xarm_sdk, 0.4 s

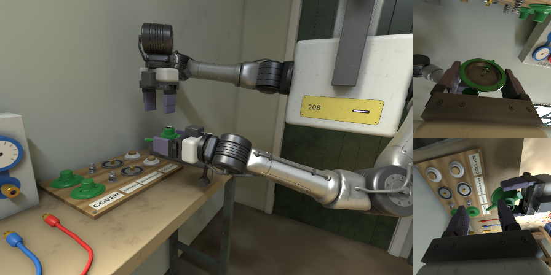R 427 -419 217, 0 0 -100, -4 100 0, 58. L 457 -355 140, 5 -100 0, 100 5 0, 78. Base. Camera 842 -6 294, -82 -51 -27, -53 84 4
right.set_servo_cartesian([427.3, -418.8, 216.5, -179.9, 0.2, -177.5])
right.set_gripper_position(522)
left.set_servo_cartesian([457.0, -354.8, 139.8, -37.0, 89.7, -124.1])
left.set_gripper_position(706)
base.move(0.0, 0.0, 0.0)

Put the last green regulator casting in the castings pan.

right.set_servo_cartesian([455.8, -361.2, 201.4, -180.1, 0.1, -177.4])
left.set_servo_cartesian([457.2, -354.6, 140.2, -33.1, 89.7, -120.2])
left.set_gripper_position(617)
